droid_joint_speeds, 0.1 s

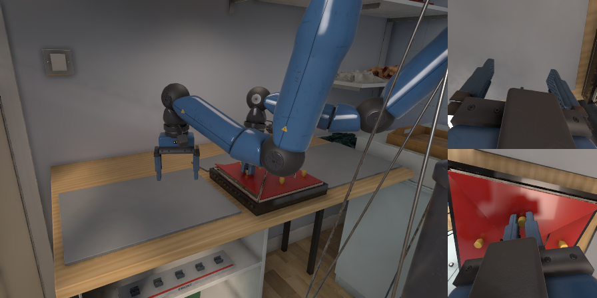R joints -53 29 70 9 -96 -72, 379 235 72, -9 13 -99, 81 59 0, 15. L joints 41 4 109 0 -113 -50, 358 462 86, 0 0 -100, -15 -99 0, 94. Torso joints 734. Base. Camera -404 554 438, 90 -27 -33, -28 -96 3

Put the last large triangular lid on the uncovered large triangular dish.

[0.00, -0.02, 0.02, 0.04, 0.02, -0.04, 0.93, 0.00, 0.00, 0.00, 0.00, 0.00, 0.00, 0.00, 0.000, 0.000, 0.000, 0.00]
